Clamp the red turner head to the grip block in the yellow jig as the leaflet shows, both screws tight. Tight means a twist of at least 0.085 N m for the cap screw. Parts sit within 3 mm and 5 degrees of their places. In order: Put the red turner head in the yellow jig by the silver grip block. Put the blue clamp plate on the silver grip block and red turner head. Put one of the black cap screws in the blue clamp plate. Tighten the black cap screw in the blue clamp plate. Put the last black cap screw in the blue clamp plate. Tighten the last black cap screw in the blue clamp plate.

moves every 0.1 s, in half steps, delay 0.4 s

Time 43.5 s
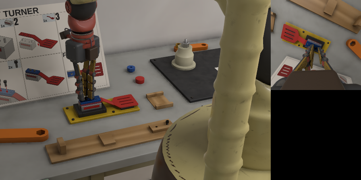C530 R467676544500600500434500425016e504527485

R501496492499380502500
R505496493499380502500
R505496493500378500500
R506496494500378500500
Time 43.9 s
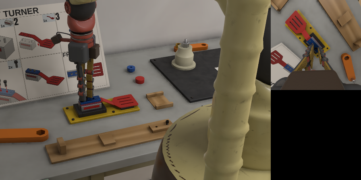C530 R466676543500600500495500400016e504526485

R506498494499380502500
R508498494499380502500
R510496497500380500500
R509496499500380500500
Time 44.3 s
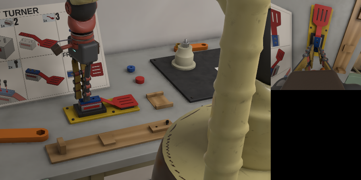C530 R467676542500600501575500433016e504525484

R508496501500380500500
R508498503500380500500
R507496505500380500500
R505496504500380500500
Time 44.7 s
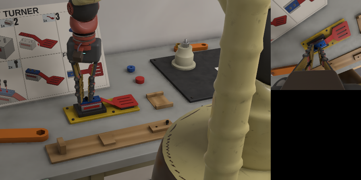C530 R468676541499600500600501504016e505525484

R503496503499380502500
R502498505499378502500
R502496507500378500500
R500496506500380500500
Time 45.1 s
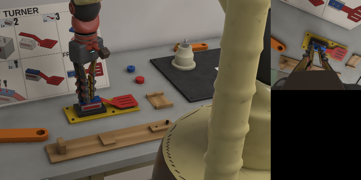C530 R469676542500600500552500586016e506525485

R497496503500380500500
R496498501500380500500
R496496501499380502500
R496496501499380502500
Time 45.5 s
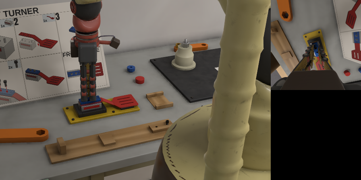C530 R470676543500600499477501597016e506526486

R496496501501380503500
R494496498502388501484
R496496499500428500500
R498496499500472500500
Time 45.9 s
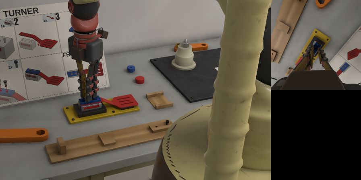C530 R469676544501600499410501544016e506527486

hold
hold
hold
R503496497500508500500
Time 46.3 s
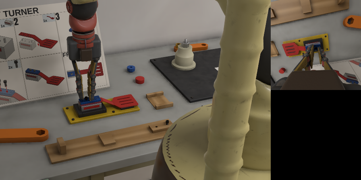C530 R468676544501600500404501471016e505527486

R505496498500550500500
R507496498500594500500
R508496496500616500500
R508496496501620498500
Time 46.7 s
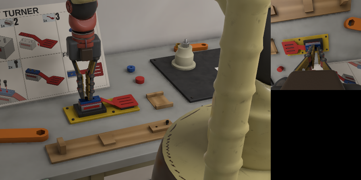C530 R467676545501600500405501469008e505527486

R506496494501620498500
R505498493500620500500
R505498493500620500500
R503498492500620500500
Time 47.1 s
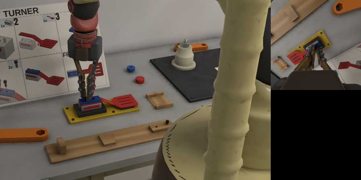C530 R468676544500600500403500525008e506527486

R501498492501620498500
R501498492501620498500
R499498491500622500500
R498498493500622500500
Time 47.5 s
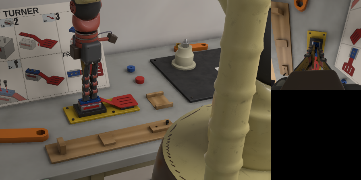C530 R470676543500600500458500591008e506526486

R496498494500620500500
R495498496500620500500
R494498498500620500500
R494498498502620501500
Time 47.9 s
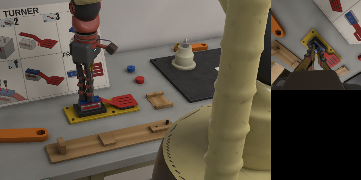C530 R469676542500600500554500584008e506525485

R496498501502620501500
R496498501502620501500
R497498503500622500500
R497498503500620500500
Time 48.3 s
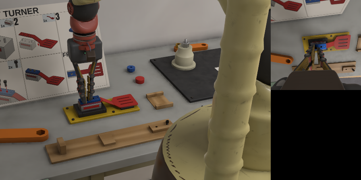C530 R468676541500600499597500523008e505526485

R498498506500620500500
R501498504503620499500
R502498505503620499500
R502498505501620498500
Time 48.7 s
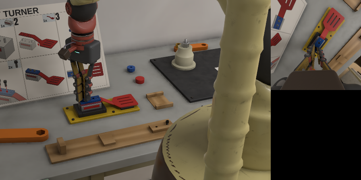C530 R467676541500600500580500440008e505526484

R505498504500622500500
R505498504501614498514
R506498502501572498508
hold
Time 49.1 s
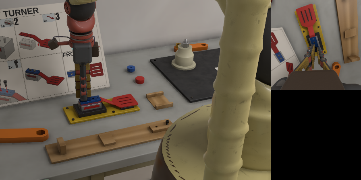C530 R466676543500600500504500400008e504527485

hold
hold
hold
R501498498
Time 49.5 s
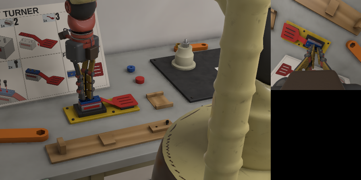C530 R467676544500600500435500424008e504527486

R499496497502500501500
R501496498
hold
hold
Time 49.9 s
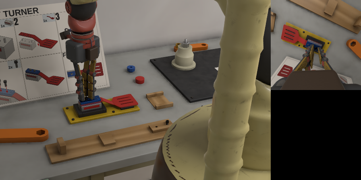C530 R467676544501600500434500425016e505527486

hold
R499496496500452500500
R498494493500402500500
R497494490499380502500
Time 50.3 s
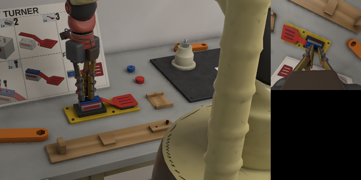C530 R467676544500600500434501425016e505527485

R499496491499380502500
R503498491500380500500
R505498491500380500500
R505498491498380499500
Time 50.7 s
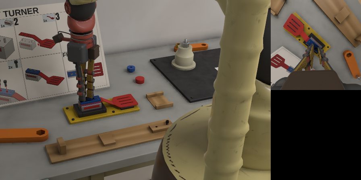C530 R466676543500600501474501404016e504527485

R506498494498380499500
R506496496499378502500
R508496496499378502500
R510496497500380500500
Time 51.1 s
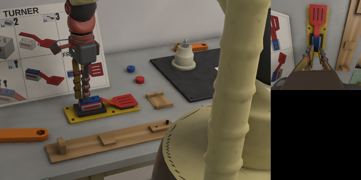C530 R467676542500600501558501418016e504526484

R509496499500380500500
R506496500499380502500
R506496502499380502500
R507496505500380500500
